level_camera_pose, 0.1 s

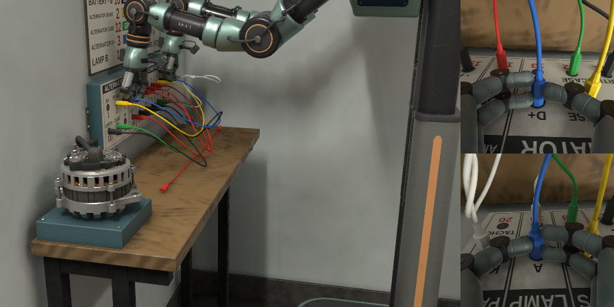R -190 310 1744, -16 99 3, -20 0 -98, 7, tips 0 -13 129, 12 11 130, -12 11 130. L -255 311 1441, -15 99 4, -22 0 -97, 6, tips 0 13 129, 12 -11 130, -12 -11 130. Base. Camera 501, 0 30 95, 100 -1 0
R452578686484599503480500402007t500500500i500500500m500500500 L436578610485599504478500403006t500500500i500500500m500500500 B500500500

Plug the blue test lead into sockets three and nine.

R453578686484599503480500402000t500502498i500498499m500498499 L437578610485599504478500403000t500498498i500502499m500502499
